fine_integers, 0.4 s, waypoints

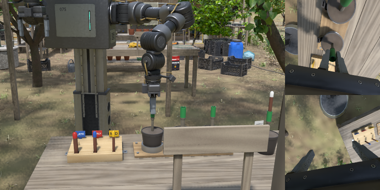R 370 -115 487, 0 0 -100, 0 100 0, 110. L 500 444 187, 0 0 -100, 98 20 0, 17. Base. Camera 1736 555 588, -96 -12 -26, -13 99 0
36980,-11526,48666,-15,-31412,2,11000,49953,44352,18721,-19790,-24358,-44,1694,0,0,0

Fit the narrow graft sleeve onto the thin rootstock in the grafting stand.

36946,-11586,48591,-21,-31415,3,11000,49953,44352,18121,-19758,-24467,3,1249,-18,0,-3
